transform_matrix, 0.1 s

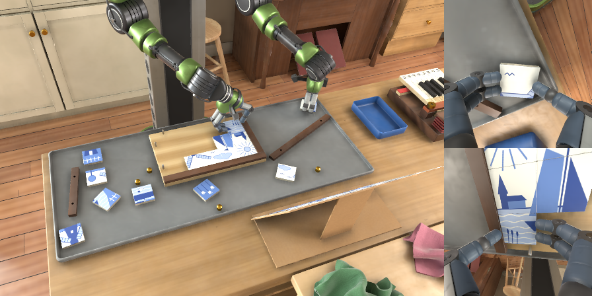R 412 67 795, 0 19 -98, -1 -98 -19, 50, tips 0 -34 131, 12 34 133, -12 34 133. L 379 384 775, 1 0 -100, -80 60 -1, 45, tips 0 30 129, 12 -32 131, -12 -32 131. Base. Camera 1275 -333 1704, -63 26 -73, 34 94 4
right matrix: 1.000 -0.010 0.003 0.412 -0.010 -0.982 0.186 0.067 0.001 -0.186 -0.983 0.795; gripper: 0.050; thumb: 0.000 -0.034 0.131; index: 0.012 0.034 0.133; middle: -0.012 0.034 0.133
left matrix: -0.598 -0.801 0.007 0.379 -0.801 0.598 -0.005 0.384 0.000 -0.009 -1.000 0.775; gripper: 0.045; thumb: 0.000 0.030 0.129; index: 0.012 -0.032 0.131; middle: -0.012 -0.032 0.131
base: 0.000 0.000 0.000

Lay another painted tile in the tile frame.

right matrix: 1.000 -0.009 0.003 0.411 -0.010 -0.982 0.188 0.065 0.002 -0.188 -0.982 0.802; gripper: 0.049; thumb: 0.000 -0.033 0.130; index: 0.012 0.033 0.132; middle: -0.012 0.033 0.133
left matrix: -0.598 -0.801 0.007 0.379 -0.801 0.598 -0.005 0.385 -0.001 -0.009 -1.000 0.780; gripper: 0.030; thumb: 0.000 0.025 0.128; index: 0.012 -0.028 0.130; middle: -0.012 -0.028 0.130
